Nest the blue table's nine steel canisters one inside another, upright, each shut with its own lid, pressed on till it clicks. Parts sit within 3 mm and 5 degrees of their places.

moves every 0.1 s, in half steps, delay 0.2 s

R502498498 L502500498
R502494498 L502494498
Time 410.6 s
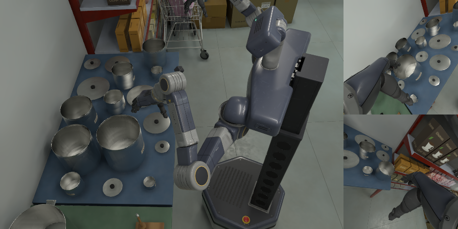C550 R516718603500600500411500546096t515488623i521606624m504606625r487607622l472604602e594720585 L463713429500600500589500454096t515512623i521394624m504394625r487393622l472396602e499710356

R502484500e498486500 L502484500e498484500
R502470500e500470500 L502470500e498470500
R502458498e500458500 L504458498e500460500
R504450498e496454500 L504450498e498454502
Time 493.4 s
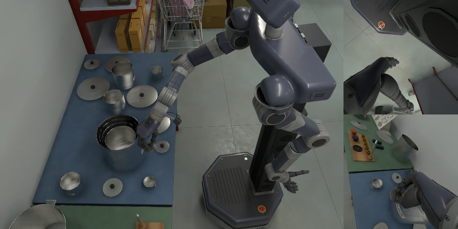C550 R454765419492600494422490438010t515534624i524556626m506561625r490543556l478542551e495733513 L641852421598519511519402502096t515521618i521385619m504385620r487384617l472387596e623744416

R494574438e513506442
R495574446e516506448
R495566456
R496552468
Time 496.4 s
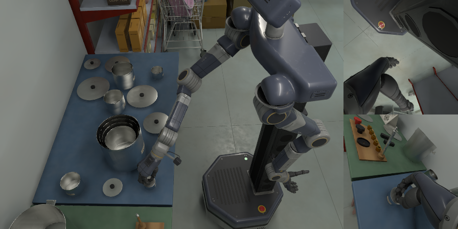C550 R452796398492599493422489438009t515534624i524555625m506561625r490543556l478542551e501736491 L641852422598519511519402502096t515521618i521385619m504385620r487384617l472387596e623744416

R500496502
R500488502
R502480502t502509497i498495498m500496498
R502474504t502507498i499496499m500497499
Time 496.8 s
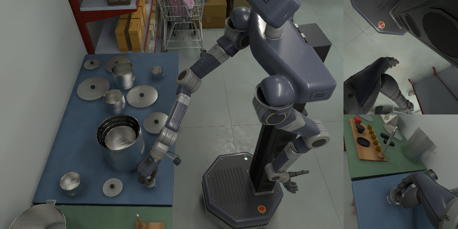C550 R452795398492599494422490438009t515534624i524556626m506561625r490543556l478542551e501736492 L641852421598519511519402502096t515521618i521385619m504385620r487384617l472387596e623744416

R502474502e489488505
R502476502
R500484502t501507498
hold
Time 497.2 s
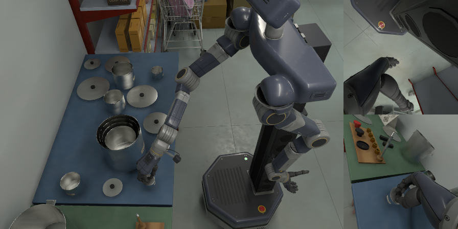C550 R452789398492599494422490438009t516534624i525556626m506561625r490543556l478542551e499734493 L641852421598519511519402502096t515521618i521385619m504385620r487384617l472387596e623744416

hold
hold
R503484510
R502470518
R501454528
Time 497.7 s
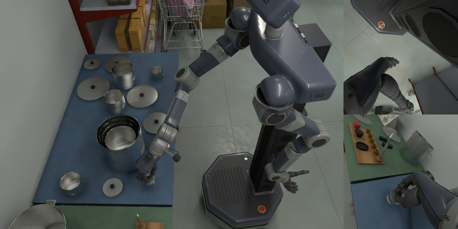C550 R452789398492599494422490438009t516534624i525556626m506561625r490543556l478542551e499734494 L641852421598519511519402502096t515521618i521385619m504385620r487384617l472387596e623744416

R503440538
R502424546500502500500
R502412552t500509498i498495498m500496498e480484547
R503406556t500510497i498494497m500495498e479478545
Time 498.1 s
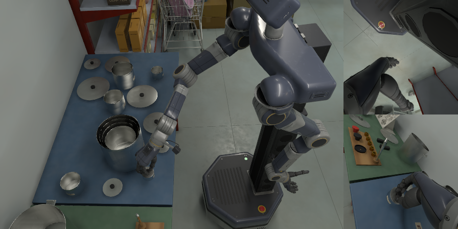C550 R452775406491599493422489439009t516534624i525556626m506561625r490543556l478542551e496734502 L641852421598519511519402502096t515521618i521385619m504385620r487384617l472387596e623744416

R501406556e481476541
R501408556500502500500t501511497i499493498m500494498e483474538
R503412560i499494498e485474538
R502424568502502498500e489480544
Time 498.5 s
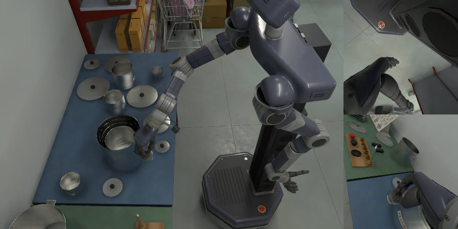C550 R452757417491599493422489439009t515534624i524555625m506561625r490543556l478542551e492729512 L641852421598519511519402502096t515521618i521385619m504385620r487384617l472387596e623744416

R501442574502502498500e494486549
R502460582
R503480592500502500500
R502502598500504500500
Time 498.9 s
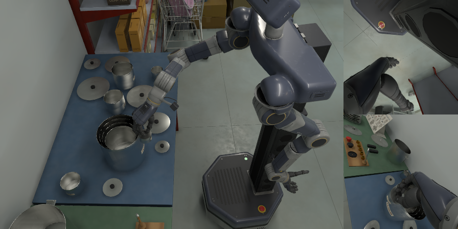C550 R452742432491599493421489440009t515534624i524555625m506560625r490543556l478542551e492727524 L641852421598519511519402502096t515521618i521385619m504385620r487384617l472387596e623744416

R502516602e540528578
R503522604502502498500t501510497i498495499m500495498e548530579
R503526604502504500500t502511497e557534572
R502528602t502510497e565534567
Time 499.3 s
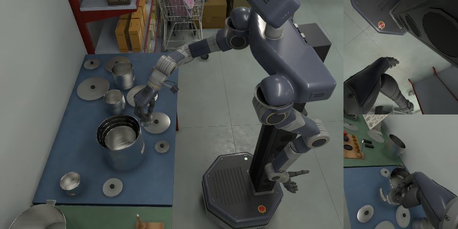C550 R453744457491599494419489442009t515534624i524555625m506560625r490543556l478542551e501733541 L641852422598519511519402502096t515521618i521385619m504385620r487384617l472387596e623744416

R502526600500502500500t502511497i499494498e570532560
R502526602500502498500t501508498i499495498m500496499e575530551
R502528602502502498500e576526545
R502528602502504500500i499496498m500496498e575522537
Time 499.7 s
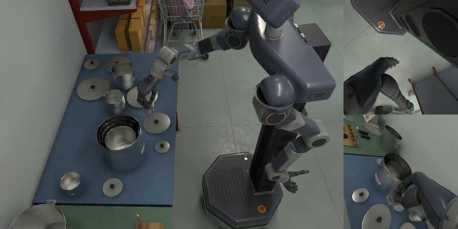C550 R453751480491599493418489444009t515534625i524555626m506560625r490543556l478542551e517741555 L641852422598519511519402502096t515521618i521385619m504385620r487384617l472387596e623744416

R502526602e574520531
R502526602500502500500e571518523
R502528600e565514518
R502528600502504500500e558510513
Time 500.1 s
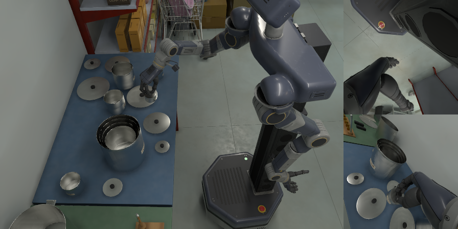C550 R454757504491599494417489446009t515533625i524555625m506560625r490543556l478542551e535746561 L641852422598519511519402502096t515521618i521385619m504385620r487384617l472387596e623744416

R501528603e552506510
R501526603500502498500e543502509
R502526600500504498500e537500510
R502528600502504500500e531498510
